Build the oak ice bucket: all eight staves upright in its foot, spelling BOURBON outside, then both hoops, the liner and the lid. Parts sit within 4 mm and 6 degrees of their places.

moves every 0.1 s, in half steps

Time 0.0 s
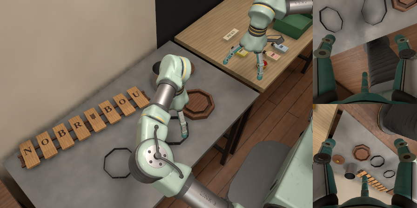C554 R579701447500600500441500419142t500418647i571541647m429541647e649638438 L506710390500600500559500581142t500582647i571459647m429459647e491658322

R502498496 L502498496
hold
R504496499500502500500
R508494503501504501500
R515492507500508503500
R524492511500510506500
R531492515500514506500
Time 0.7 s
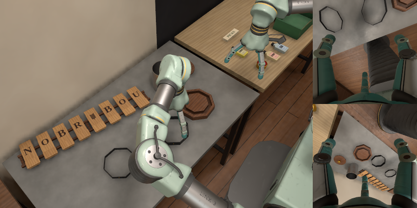C554 R581701448499600500438499421142t500418647i571541647m429541647e652639438 L506710390500600500559500581142t500582647i571459647m429459647e491658322

R538494519500516508500
R543494520498520507500
R548496521498522510500e552526497
R550500521495524510500e555530494
R553504521494524511500e560538496
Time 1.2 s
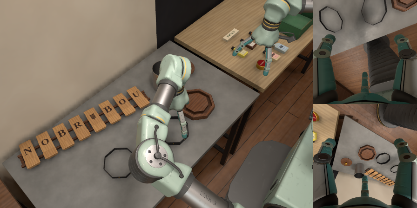C554 R589700453492600499428493431142t500418647i571541647m429541647e663644437 L506710390500600500559500581142t500582647i571459647m429459647e491658322

R552510520493526513500e561552500
R550514518491526514500e559558502
R546522514490526515500
R541528511487524515500
R531534506484522515500
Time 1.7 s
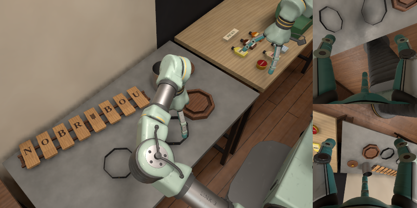C554 R599704457480598494418480447142t500418647i571541647m429541647e677658437 L506710390500600500559500581142t500582647i571459647m429459647e491658321

R521538502484518515500
R509542497481516515500e521590519
R496544493481512515500e511596523
R482544487480510514500e495600530
R468544481481506512500e484598532 L500498497
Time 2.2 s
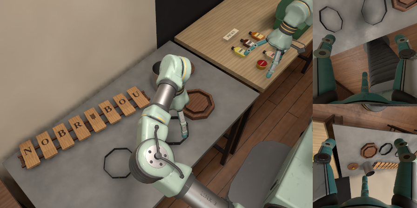C554 R600713457468593484416464460142t500418647i571541647m429541647e682677441 L506710390500600500559500581142t500582647i571459647m429459647e491658321

R455542476483500511500e468594539
R443542469483494508500e451594541
R432538463486490505500e432588545 Le503500506
R423534457486486502500e418578547
R415526451490480501500e408562546
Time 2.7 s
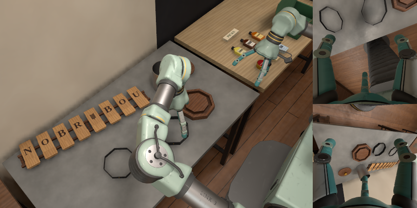C554 R588722451464589472419455462142t500418647i571541647m429541647e672695449 L506710390500600500559500581142t500582647i571459647m429459647e491658321

R412518445494476497500e394548545
R411512441499474496500e390530541
R412504440503474492500e382512538
R415498440507472490500e382498532
R422492441512472489500e379486527
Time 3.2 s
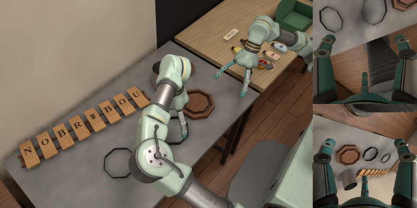C554 R570725440473590464425458449142t500418647i571541647m429541647e649701457 L506710390500600500559500581142t500582647i571459647m429459647e491658321

R429488443516474488500e383474520
R436484445519476488500e391462513 Le501502504
R443480449522478488500e398454509
R450478453523480489500e407446500
R457478461526482489500e414444496
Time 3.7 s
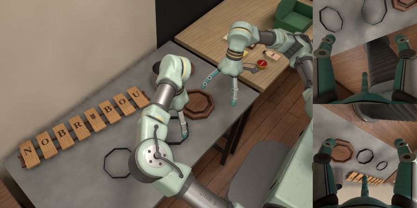C554 R556723429487596473433472431142t500418647i571541647m429541647e627693460 L506710390500600500559500581142t500582647i571459647m429459647e491658322

R464478465526484489500e424442492
R471478470526486489500e432444490
R475478474524490491500e441446487
R481478480523492492500e448450486
R483480483519494493500e457456486
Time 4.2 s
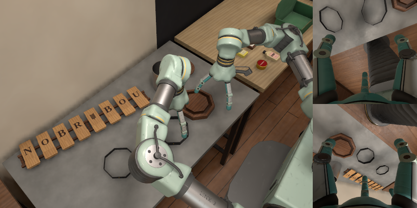C554 R550719424497599490439490422142t500418647i571541647m429541647e613681458 L506710390500600500559500581142t500582647i571459647m429459647e491658322

R489482486516494493500e465460486
R490486490513496496500
R493490493511498497500
hold
hold
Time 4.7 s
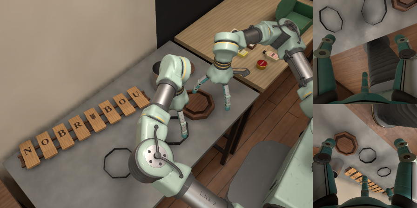C554 R548717423500600500441500420142t500418647i571541647m429541647e608675456 L506710390500600500559500581142t500582647i571459647m429459647e491658322

R502496496
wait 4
R502496493
hold
R502496493
hold
hold
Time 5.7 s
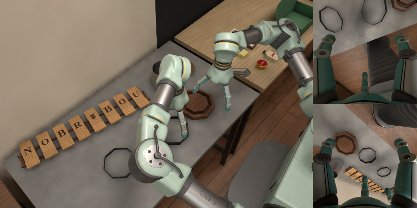C554 R548716422500600500440500420142t500418647i571541647m429541647e608675455 L506710390500600500559500581142t500582647i571459647m429459647e491658322

B501500498
B503501490
R500496497 B507502478
B511503464
B516503451
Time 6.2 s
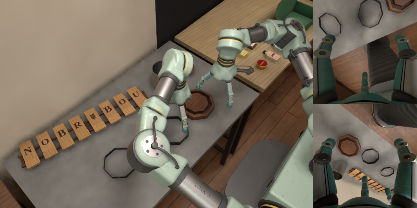C554 R553716427500600500435500424142t500418647i571541647m429541647e612675456 L509710398500600500564500576142t500582647i571459647m429459647e489658329

B520504439
B523504430
B525504424
B526504419
B526505417
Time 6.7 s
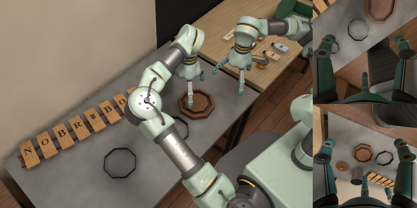C554 R571716443500600500418500443142t500418647i571541647m429541647e635675456 L521710426500600500582500558142t500582647i571459647m429459647e485658362

B526505418
B525505421
B524504427
B521504435
B518503446
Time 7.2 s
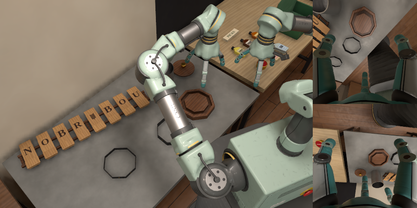C554 R593716453500600500406500465142t500418647i571541647m429541647e659675449 L540710449500600500594500535142t500582647i571459647m429459647e489658397

B513503457
B509502471
B505501485
hold
hold
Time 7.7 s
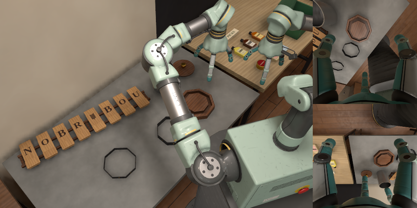C554 R600716455500600500404500472142t500418647i571541647m429541647e667675445 L547710454500600500596500528142t500582647i571459647m429459647e493658409

hold
hold
hold
R499500499 L499500499
R499510496e497514503 L499510496e501516501
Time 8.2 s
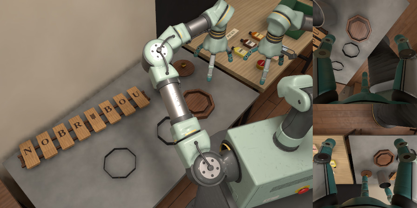C554 R600716455500600500404500472142t500418647i571541647m429541647e667675445 L547710455500600500596500529142t500582647i571459647m429459647e493658409

R499528496e497532503 L499528496e501532501
R499546496e499550501 L499548496e500550503
R499558499e499558501 L497558497e501560504
R499556499e499558501 L497558497e501560504
R499550499e499554501 L497550497e501556501
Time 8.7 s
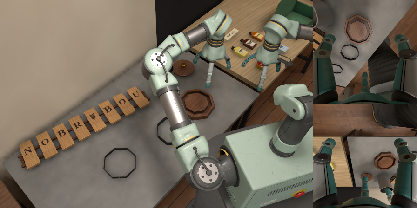C554 R600727455500600500404500472142t500418647i571541647m429541647e667684445 L547721455500600500596500529142t500582647i571459647m429459647e493667410

R499536496e496544501 L499536496e504546499
hold
hold
hold
hold
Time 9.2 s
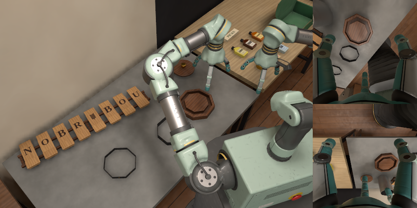C554 R600731455500600500404500472142t500418647i571541647m429541647e667689445 L547724454500600500596500529142t500582647i571459647m429459647e493672409

hold
hold
Rt500506500i495497500m505497500 L487502501500484500500t500494500i495503500m505503500
Rt500512500i490494500m510494500 L473506501500466500500t500488500i489506500m511506500
Rt500511500i490494500m510494500 L449512507500438500500t500488500i490506500m510506500
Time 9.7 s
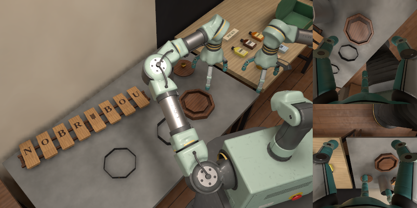C554 R600731455500600500404500472130t500427647i563537647m437537647e667689445 L544725455500600500592500539130t500573647i563463647m437463647e492673409

Rt500509499i491495499m509495499 L430518508500416500500t500491500i491505500m509505500
Rt500506500i491495500m509495500 L415522512500396500500t500494500i491506500m510506500
Rt500505500i490495500m510495500 L408522513500386500500t500495500i490506500m510506500
Rt500506500i490494500m510494500 L406522514500382500500t500495500i490505500m509506500
Rt500507500i490494500m510494500 L406520514500380500500t500493500i490505500m510505500
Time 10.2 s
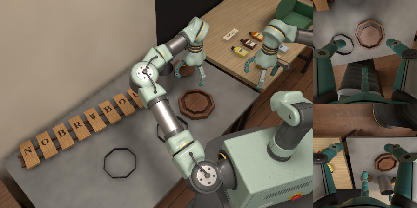C554 R600731455500600500404500472102t500437647i549529647m451529647e667689445 L527730458500600500540500592103t500563647i550471647m450472647e482678406

Rt500508500i490494500m510494500 L408520513500380500500t500493500i496502500m504502500
Rt500508500i490494500m510494500 L406518514500380500500t500492500i496502500m504502500e459538486
Rt500508500i490494500m510494500 L406516514499382501500t500492500i498502500m502502500
Rt500508500i490494500m510494500 L406514514497382500500t500500499i495503500m505503500
Rt500509500i489494500m511494500 L408512513497382500500t500491499i482510497m518510497
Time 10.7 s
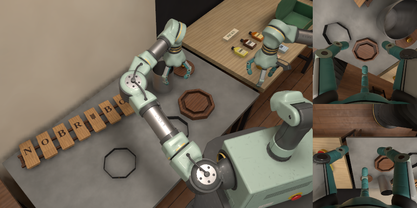C554 R600731455500600500404500472071t500450647i535520647m465520647e667689445 L507734462501600499455502589086t500554647i543475647m457475647e472684402

Rt500511500i491495500m509495500 L408512513499380501500t500498500i499500500m501500500
Rt500512500i495497500m505497500 L406510514499380501500t500493500i495503499m505503499
Rt500512500i497498500m503498500 L406510514499380501500t500501500i509495501m491495501
Rt500502500i496498499m504498499 L406510514499380501500
Rt500510497i485491494m515491494 L408514513499382501500
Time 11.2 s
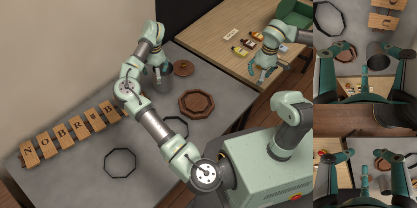C554 R600731455500600500404500472049t500463647i526515646m474515646e667689445 L487736465502600499403502523083t500550646i542475647m458476647e467689399

Rt500503500i499499500m501499500 L409520515499382501500
Rt500512497i490494496m510494496 L411532513499384501500i501500500
Rt500500502i508505503m492504503 L422556511499398501500
Rt500499501i506504502m494504502 L436578508499418501500
L459598503499448501500
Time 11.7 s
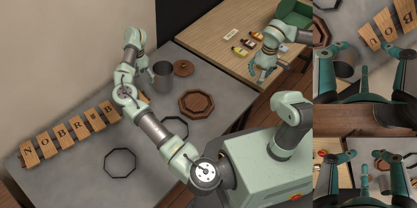C554 R600731455500600500404500472043t500469647i525515646m475514646e667689445 L471747468502600499413501451085t500551646i544475647m456475647e465696399

Rt500499500 L479602501500472500500
L493604498
L500600497
L500588497
L501568499
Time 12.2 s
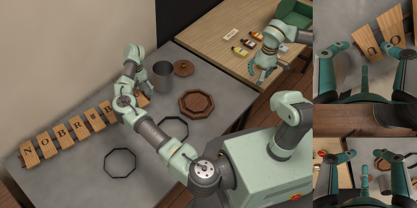C554 R599731455500600500404500472046t500469646i527516647m473516647e667689445 L469768469503600499417501444085t500551646i544475647m456475647e464710399

L501540499
hold
hold
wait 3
L502496496
R501498499 L503494494e506508506
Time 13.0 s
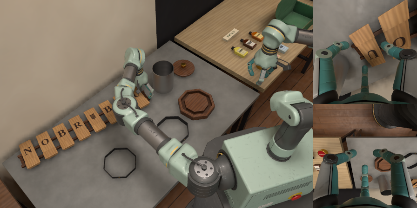C554 R599731455500600500404500472046t500469646i527516647m473516647e667689445 L469772469503600499417501444085t500551646i544475647m456475647e464713399

R503498500
hold
hold
hold
L500508497499498501500
L500520497
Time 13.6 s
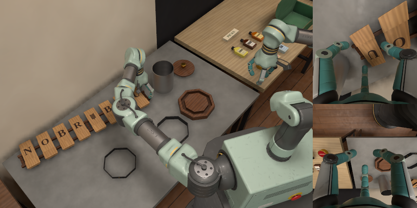C554 R600731455500600500404500472046t500469646i527516647m473516647e667689445 L469772469502600499417501444085t500551646i544475647m456475647e464714398

L501528499
L501530499
L501526499501500501500
L500522497
L500514497
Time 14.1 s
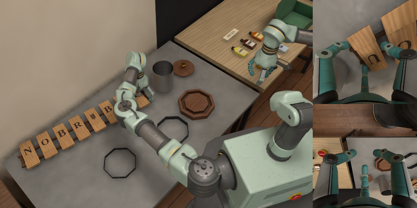C554 R600731455500600500404500472046t500469646i527516647m473516647e667689445 L469778469502600498418500443085t500551646i544475647m456475647e464717399

hold
hold
hold
Lt500489500
Lt500488501
Lt500488500
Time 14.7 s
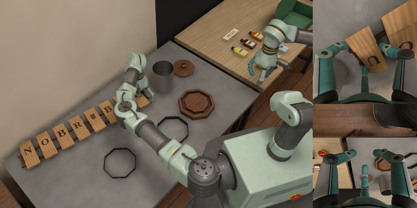C554 R600731455500600500404500472046t500469646i527516647m473516647e667689445 L469779469501600499418500443080t500543647i544475647m456475647e464718399

Lt500488500
Lt500487499
Lt500486498
Lt500484496
Lt500482495
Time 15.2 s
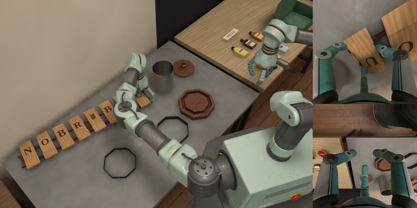C554 R600731455500600500404500472046t500469646i527516647m473516647e667689445 L469779469501600499418500443079t500536648i544470647m456470647e464718399

Lt500482494m501505500
hold
hold
R489490494501486501500 L502476496
R472482491503470503500 L502454496
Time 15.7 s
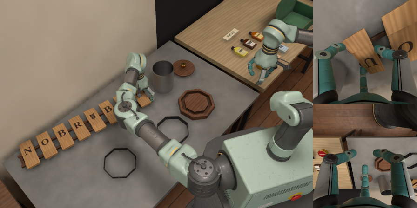C554 R600731455500600500404500471046t500469646i527516647m473516647e667689445 L469779469501600498418500443079t500533646i544468647m456468646e464718399

R445466486503442506500 L504424493502506496500
R423454482504420507500 L510406488505518490500
R403444479505400509500 L525392477511540476500
R392438476507388510500 L538388464517564462500
R388436474508384512500 L548394455523582451500
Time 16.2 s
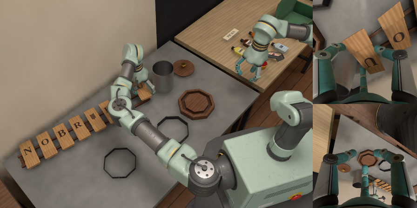C554 R584722452494600501435497424046t500469646i527516647m473516647e654681448 L472761466512599502409512460079t500533646i544468647m456468646e459709394

R388434474511382512500 L554404452528592448500
R389436476512382510500 L556416452535594447500
R389436479515382510500 L558428451542594446500
R390440477517382512500 L559442449551590446500
R390444477519382512500 L559452449557586446500
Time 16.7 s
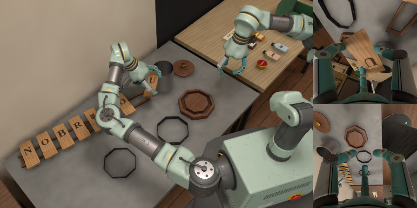C554 R559709447486599501516504401046t500469646i527516647m473516647e635670446 L485743456551586505417548530079t500533646i544468647m456468646e451708384

R390454477521382510500 L559458449565580447500
R390462477524384511500 L561460451571574447500
R392474476524384511500 L561462451578566448500
R393482477525386512500 L559464452582560450500
R399490478525390512500 L558466453582552450500
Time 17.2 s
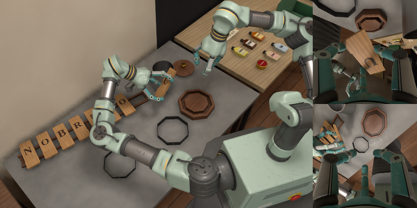C554 R535702443478597501583520448046t500469646i527516647m473516647e616664442 L498735446582557507467537587079t500533646i544468647m456468646e446720374

R407494481525402512500 L553468458578546454500
R428496485520422509500 L545474466563536462500
R451496489515446507500 L532480475546526473500
R475496494508468503500 L520488486524514485500
L512494492510506493500
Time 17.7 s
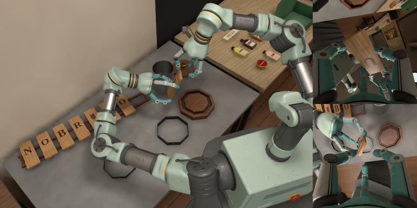C554 R520701440472596500596528501046t500469646i527516647m473516647e604664439 L506729440595532503496501600079t500533646i544468647m456467646e446730370

R501498499501496501500
L503498497
hold
R503500497t500504500i496498500m504498500
R494520497501498501500t500505500i496497500m504497500
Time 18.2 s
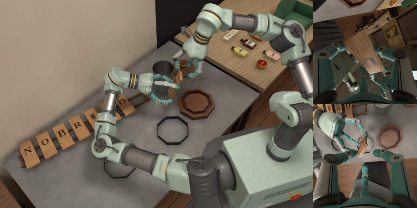C554 R519701440471596501596529503045t500469646i527516647m473516647e604665439 L506729440595531503497500600079t500533646i544468647m456467646e446731370

R487542495501494501500i495497500m505497500
R482560495t500505500i495497500m505497500e481548518
R482558495t500505500i495497500m505497500
R487540495t500505500i495497500m505497500
R494518497501500501500t500505500i495497500m505497500
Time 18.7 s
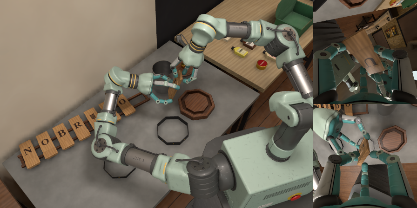C554 R516711440471596500596529506028t500478646i519511647m481511647e602672442 L506729440595531503497500600079t500533646i544468647m456467646e446731370

Rt500505500i495497500m505497500
Rt500505500i495497500m505497500
Rt500505500i495497500m505497500
Rt500505500i495497500m505497500
Rt500505500i495497499m505497499
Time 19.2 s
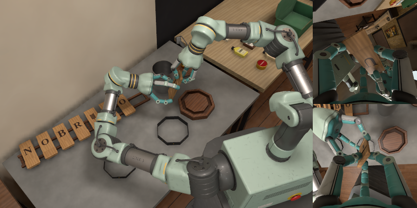C554 R515712440470596501595530506014t500484647i513507647m487508647e602672442 L507729440595531503497500600079t500533646i544468647m456467646e446731370

Rt500499500i499499499m506497499
Rm506496499
Rt500499499
Rm505496499
Rt500505498i496497498m505496497
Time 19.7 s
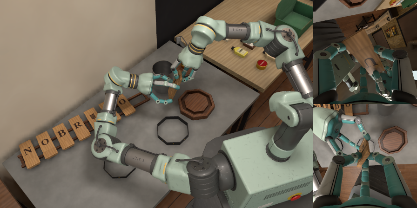C554 R515712440470596501595529506010t500483647i511507646m493506648e602672442 L506729440595531503497500600079t500533646i544468647m456468646e446731370

Rt500511495i488493493m512492491
Rt500517492i481489488m519488485
Rt500518491i482489488m518487485
Ri483489488
Rm517487487
R506496497
R507496499
hold
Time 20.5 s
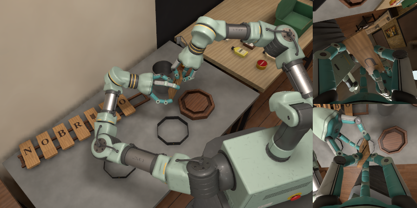C554 R516712440470595501595530506004t500486646i507505644m496505645e602672442 L507729440595531503497500600079t500532646i544467647m456467646e446731370

hold
hold
L503498497t500499500i499504500m501505500
L503498494t500499500i500502500m500502500
L502498493t500501500i501500500m499500500
Rt500517491m516487487 L503498492t500500499i503498500m498498500
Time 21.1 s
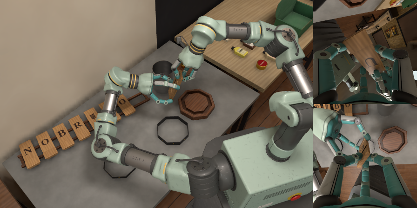C554 R516712440470595501595530506004t500486646i507505644m496505645e602672442 L507729439595531503497500600080t500535647i544467646m456468646e446731370

L503496492t500502499i504498500m497498500
R506496497 L500496492t500503500i505498500m496497500
R521496499 L483490494t500518500i511498500m491498500
R541498502499506499500 L463486496497498503500t500523499i509501500m494501500
R562508519493530496500 L438492504480488514500t500518499i504503500m497504500
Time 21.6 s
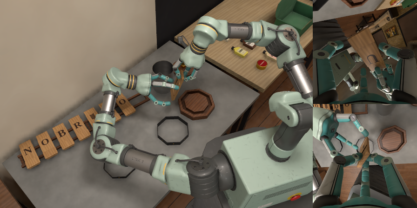C554 R518712440471596501595529506004t500486646i507505644m496505645e604672443 L504729438595531503497500600102t500551647i554465647m448465647e446730369

R573518536487562493500 L420504512458476526500t500505500i499504500m502505500
R571530554479590490500m515486487 L415522520434462538500i496504500m504505500
R563534561475606488500 L420536526420454546500t500497501i495504500m505504500
R555538567473614487500 L428544529415446550500i494504500m503503500
R552540569476616487500 L433548531418440553500t500499500i496503500
